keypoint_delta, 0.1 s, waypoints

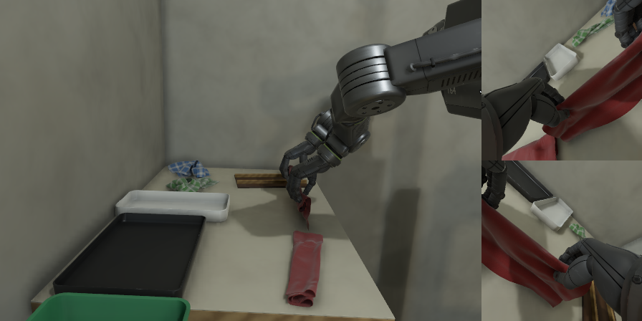R 165 298 1016, -6 100 -3, -100 -6 3, 7, tips 13 33 102, 18 52 105, 3 52 105, -10 49 102, -24 50 92. L 161 299 855, -6 100 4, 100 7 -4, 1, tips 13 -35 103, 17 -48 105, 4 -49 105, -11 -44 102, -23 -45 91. Base. Camera 373, 1 24 97, 100 -2 0

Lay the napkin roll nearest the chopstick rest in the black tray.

R500491499487499500501499500t501504499i500497499m500500500r500500500l500500500 L499491499490500499499500499t501494498i500504498m500503498r500501500l500499500 B500500500
